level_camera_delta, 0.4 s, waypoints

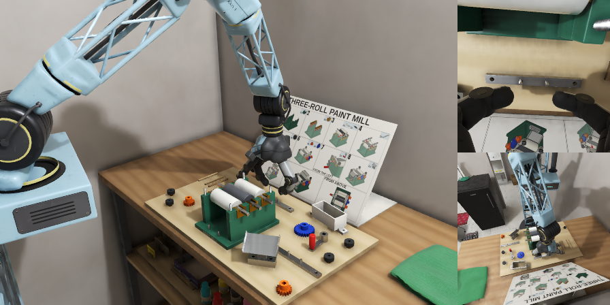R 97 656 1200, 0 100 0, -62 0 78, 48, tips 0 -38 160, 30 121 161, 0 34 160, -30 124 157. Base. Camera 720, -2 41 91, 100 6 0

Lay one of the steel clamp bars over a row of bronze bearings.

R500503499500500499499t500501498i500501498m500500500r500500499 B500500500
